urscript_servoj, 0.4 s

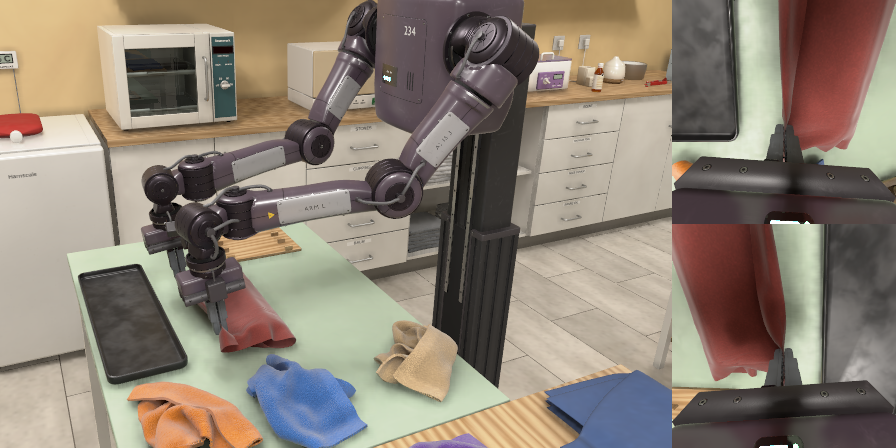R joints 32 -6 -9 54 16 -94 -95, 576 -147 849, -13 0 -99, 99 -1 -13, 2. L joints 32 -9 -14 54 27 -94 -100, 565 101 852, -13 0 -99, -99 1 13, 2. Torso joints 842. Base. Camera 855 1122 1482, -43 -82 -38, -89 45 2
servoj([0.5589, -0.1011, -0.1525, 0.9454, 0.2750, -1.6365, -1.6576]) # right
rq_move(250) # right
servoj([0.5558, -0.1645, -0.2483, 0.9354, 0.4713, -1.6394, -1.7521]) # left
rq_move(250) # left
set_torso([0.842])
set_base([0.000, 0.000, 0.0000])

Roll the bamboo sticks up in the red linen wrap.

servoj([0.6141, -0.1153, -0.1229, 0.7979, 0.2511, -1.5928, -1.6480]) # right
rq_move(248) # right
servoj([0.6043, -0.1862, -0.2013, 0.8022, 0.4355, -1.5980, -1.7401]) # left
rq_move(248) # left
